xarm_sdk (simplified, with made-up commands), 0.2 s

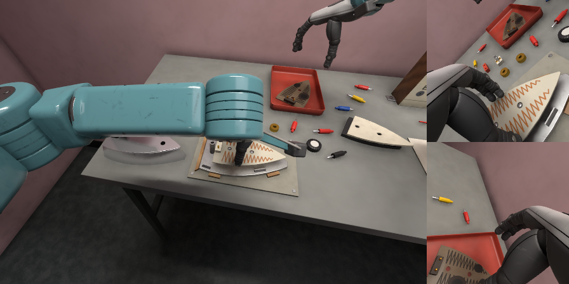R 702 -321 938, 0 0 -100, 90 43 0, 84, tips 15 -3 124, 24 96 125, 7 97 125. L 481 -96 852, 1 -1 -100, -96 29 -1, 63, tips 16 -7 125, 24 -83 126, 7 -88 126. Base. Camera 214 -8 1202, 63 -7 -77, -10 -99 0
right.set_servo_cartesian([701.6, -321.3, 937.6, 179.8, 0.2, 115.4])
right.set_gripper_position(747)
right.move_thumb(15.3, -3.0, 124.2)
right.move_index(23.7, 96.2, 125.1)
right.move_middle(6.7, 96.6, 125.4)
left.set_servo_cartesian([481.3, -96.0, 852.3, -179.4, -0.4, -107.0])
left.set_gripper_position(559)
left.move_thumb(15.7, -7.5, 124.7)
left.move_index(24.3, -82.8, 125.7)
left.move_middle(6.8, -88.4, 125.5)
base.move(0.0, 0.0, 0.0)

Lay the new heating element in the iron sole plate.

right.set_servo_cartesian([701.5, -321.0, 937.3, 179.8, 0.2, 115.4])
right.set_gripper_position(745)
right.move_thumb(15.1, -2.5, 124.0)
right.move_index(23.6, 96.6, 125.6)
right.move_middle(6.8, 96.2, 125.4)
left.set_servo_cartesian([481.3, -96.0, 846.3, -179.4, -0.4, -106.9])
left.set_gripper_position(427)
left.move_thumb(17.3, -36.0, 120.7)
left.move_index(22.9, -70.6, 124.6)
left.move_middle(6.3, -73.1, 123.4)
base.move(-0.1, -0.1, 0.0)
